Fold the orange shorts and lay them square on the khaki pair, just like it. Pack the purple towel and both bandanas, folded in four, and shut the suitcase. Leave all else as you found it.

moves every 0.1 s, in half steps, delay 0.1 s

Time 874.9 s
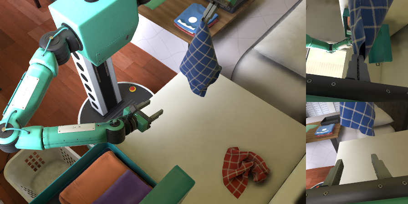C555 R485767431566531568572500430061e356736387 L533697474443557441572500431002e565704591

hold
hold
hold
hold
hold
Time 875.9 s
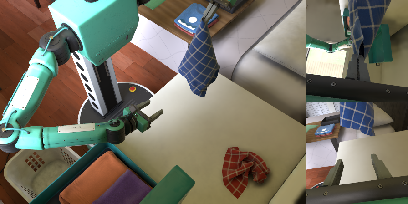C555 R485767431566531568572500430061e356736387 L533698474443557441572500431002e565704591

hold
hold
hold
hold
hold
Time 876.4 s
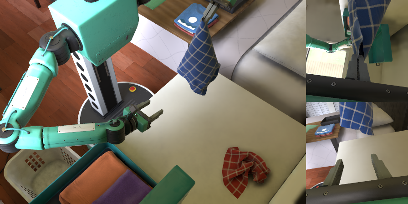C555 R485767431566531568572500430061e356736387 L533698474443557441572500431002e565704591

hold
hold
hold
hold
hold
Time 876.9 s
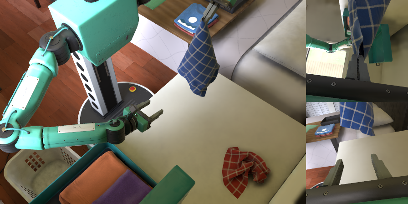C555 R485767431566531568572500430061e356736387 L533698474443557441572500431002e565704591

hold
hold
hold
hold
hold
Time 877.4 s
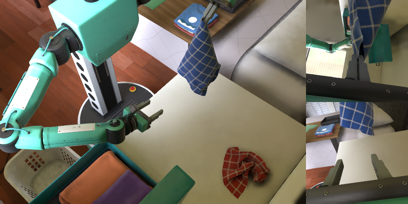C555 R485767431566531568572500430061e356736387 L533698474443557441572500431002e565704591

hold
hold
hold
hold
hold
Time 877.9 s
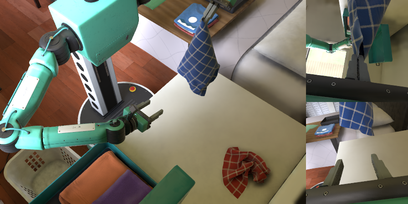C555 R485767431566531568572500430061e356736387 L533698474443557441572500431002e565704591

hold
hold
hold
hold
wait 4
R497492513508504491500
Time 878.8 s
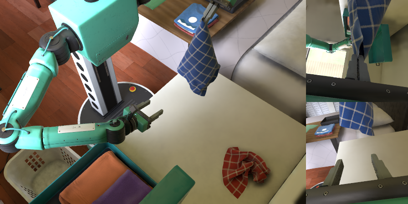C555 R485767431566531568572500430061e356736387 L533698474443557441572500431002e565704591

R498484523516510481500
R498480528520512478500
R499480527520512478500
R499482524519512476500
R498482525519512476500
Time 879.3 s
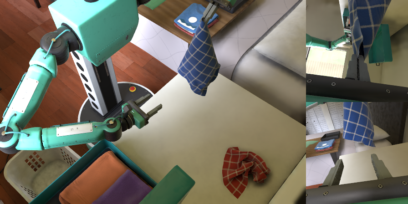C555 R485763436574512566566499425061e352744389 L533697474443557441572500431002e565704591

R498482525522512476500
R497482524519510479500e493558519
R496488514511506485500e496534511
Re501514504
hold
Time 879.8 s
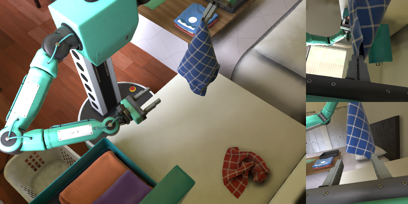C555 R484759441580488558559500419061e349757394 L533698474443557441572500431002e565704591

hold
R498506501 L497504503497510490500
R499512498 L497508503490522479500e501496483
R499516496 L496510501489526475500
R499516496 L496508501491526474500
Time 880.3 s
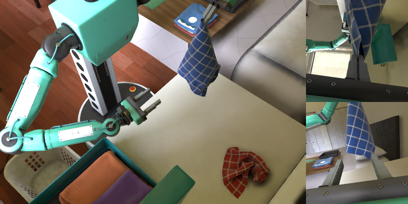C555 R484761440580488558559500419061e349758394 L533699474443560444564490424002e565704590

R499516498 L497508503491526474500
R499516498 L498510501489526475500
R499516498 L498510501489526475500
R499516498 L498510501488524473500
R499516498 L498508501488524473500e500494484
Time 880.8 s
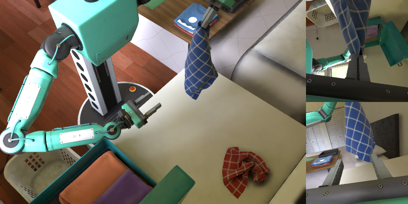C555 R484766440580488559559500419061e349760395 L533702474446569452541471413002e566703585

R499516498 L497508503491526474500e500492484
R497516497 L498508501491526474500e500494484
R499516496 L500510503489526475500
R500516497 L500510503489526475500
R500516500 L500508503491526474500
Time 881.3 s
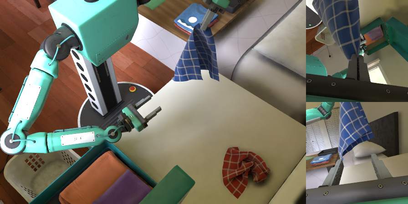C555 R484771438580488559559500419061e349762395 L533705474453577456511456411002e566702582

R499516498 L500508500491524474500
R497516497 L498508501489526475500
R499510498 L498508501488528479500
L498508501489530483500e502506490
L498508504490532485500e501502489
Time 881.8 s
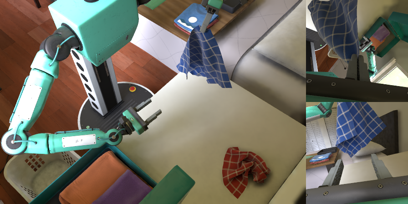C555 R484774438580488559559500419061e349764396 L533707474460582459480449416002e566703579

L498508504490532485500
L497506503489532483500
L498506501489532483500
L498508501490532485500
L498508501490532485500
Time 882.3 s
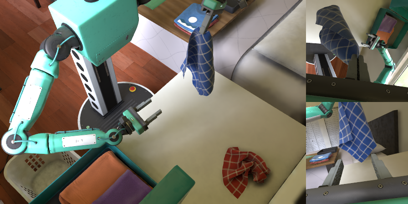C555 R484774438580488559559500419061e349764396 L533709474461584463450447432002e567704577

L498508504490532485500e501504489
L498506504490532485500e501502492
L498506504489532483500
L498506501489532483500
L498508501490532485500
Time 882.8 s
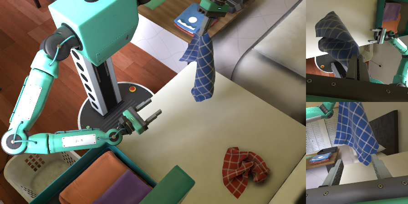C555 R484774438580488559559500419061e349764396 L533712474463587466426451455002e567706574

L498508501490532485500
L498506501490532485500
L500506503489532483500e501504492
L500508503489532483500
L500506503490532485500
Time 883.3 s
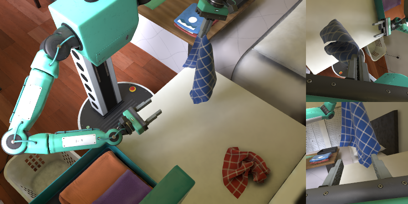C555 R484774438580488559559500419061e349764396 L533714474466589469410460484002e568708572

L498506501490532485500
L500506500489532483500
L498508501489532483500e500504497
L498508504491530486500
L500502503495518491500
